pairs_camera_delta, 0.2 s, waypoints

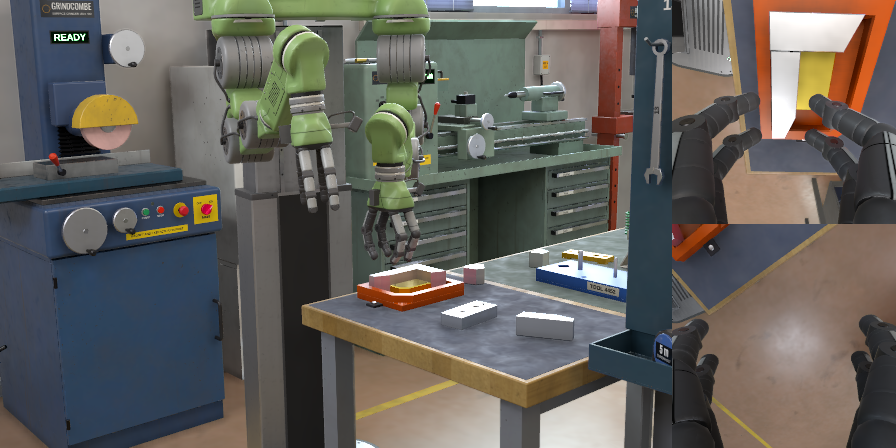R -30 -41 1496, 12 98 13, 12 11 -99, 126, tips 18 -74 147, 18 74 147, -18 74 147, -18 -74 147. L 110 60 1734, 2 98 18, 62 13 -77, 42, tips 18 29 146, 18 -29 146, -18 -29 146, -18 29 146. Base. Camera 476, -3 -98 -19

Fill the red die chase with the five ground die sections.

R: position x=-3 y=+2 z=-2 rotation rx=+0.1 ry=+0.0 rz=-0.1 | L: position x=-3 y=+1 z=-2 rotation rx=+0.1 ry=+0.0 rz=-0.1 grip=+1 thumb thumb_x=+0 thumb_y=+0 thumb_z=+0 index index_x=+0 index_y=+0 index_z=+0 middle middle_x=+0 middle_y=+0 middle_z=+0 ring ring_x=+0 ring_y=+0 ring_z=+0 | base forward=+1 left=-31 turn_left=+0.9
